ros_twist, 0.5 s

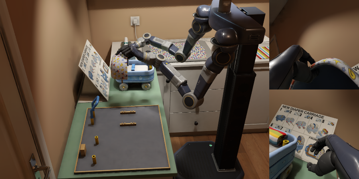R 582 -393 127, 40 50 -77, 86 7 50, 30, tips 15 24 124, 24 69 125, 7 69 125, -10 40 66, -22 39 60. L 599 -7 331, 95 11 -28, -28 0 -96, 0, tips 16 -38 123, 16 -55 125, 6 -45 63, -10 -42 56, -22 -41 51. Base. Camera 509 1392 973, 0 -85 -53, -100 2 -3

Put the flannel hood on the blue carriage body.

right_twist: {linear: {x: 0.000, y: -0.001, z: 0.000}, angular: {x: 0.00, y: 0.00, z: 0.00}}
right_gripper: {position: 0.030}
right_thumb: {thumb_x: 0.000, thumb_y: 0.000, thumb_z: 0.000}
right_index: {index_x: 0.000, index_y: 0.000, index_z: 0.000}
right_middle: {middle_x: 0.000, middle_y: 0.000, middle_z: 0.000}
right_ring: {ring_x: 0.000, ring_y: 0.000, ring_z: 0.000}
right_little: {little_x: 0.000, little_y: 0.000, little_z: 0.000}
left_twist: {linear: {x: -0.007, y: -0.219, z: 0.006}, angular: {x: 0.00, y: 0.00, z: 0.00}}
left_gripper: {position: 0.000}
left_thumb: {thumb_x: 0.000, thumb_y: 0.000, thumb_z: 0.000}
left_index: {index_x: 0.000, index_y: 0.000, index_z: 0.000}
left_middle: {middle_x: 0.000, middle_y: 0.000, middle_z: 0.000}
left_ring: {ring_x: 0.000, ring_y: 0.000, ring_z: 0.000}
left_little: {little_x: 0.000, little_y: 0.000, little_z: 0.000}
cmd_vel: {linear: {x: 0.000, y: 0.000}, angular: {z: 0.000}}
